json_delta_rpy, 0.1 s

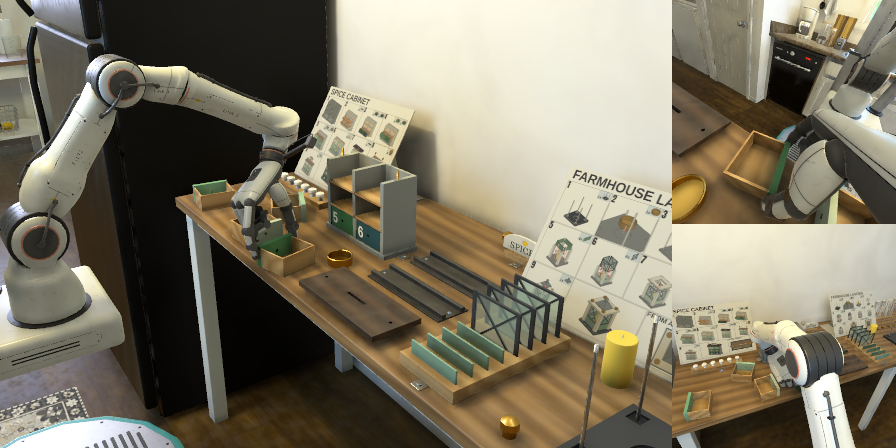R 549 -115 42, 8 -34 -94, -97 -22 -1, 63, tips 22 8 177, 22 123 178, 9 62 97, -14 57 86, -30 57 78. Base. Camera -77 -1412 694, 48 78 -39, 85 -53 -2

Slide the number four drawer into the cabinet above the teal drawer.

{"arm": {"position": {"x": 0.2, "y": -0.3, "z": 3.5}, "grip": 0.35, "middle": {"middle_x": 0.0, "middle_y": 0.0, "middle_z": -1.3}, "ring": {"ring_x": 0.2, "ring_y": 0.1, "ring_z": -1.3}, "little": {"little_x": -0.1, "little_y": 0.4, "little_z": -1.1}}}
